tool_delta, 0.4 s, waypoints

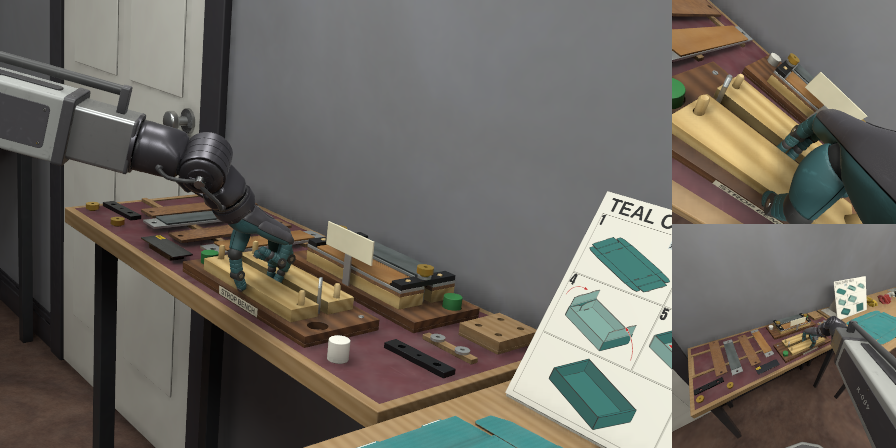R -79 488 1330, 1 100 1, 79 -2 61, 44, tips 14 16 122, 24 76 123, 6 76 123, -8 28 64, -17 31 56. Base. Camera 527, 2 28 96, 100 -9 0

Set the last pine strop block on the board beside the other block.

R500500501500500500509t500494500i500506500m500506500r500500500l500500501 B500500500
